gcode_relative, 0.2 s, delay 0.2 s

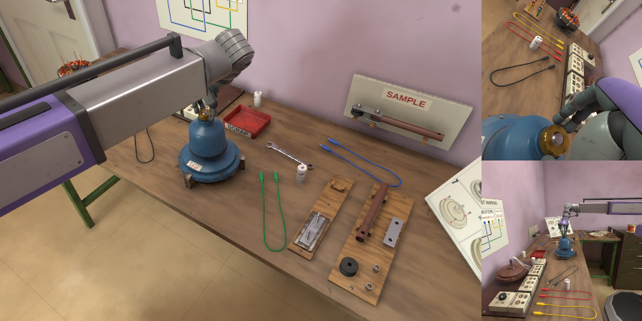R 731 -14 199, 2 -1 -100, 28 96 0, 37, tips 15 21 121, 23 73 123, 5 72 122, -8 28 65, -18 31 56. Camera 220 -477 696, 59 41 -70, 56 -83 -1

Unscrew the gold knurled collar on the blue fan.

G91 G1 X-0.8 Y-0.8 Z-0.5 A0.7 B0.2 C-23.6 S37.5
M100 (thumb) -0.2 1.5 1.0
M100 (index) 0.0 1.2 0.1
M100 (ring) 0.1 -0.8 -0.5
M100 (little) -0.2 0.7 -0.7
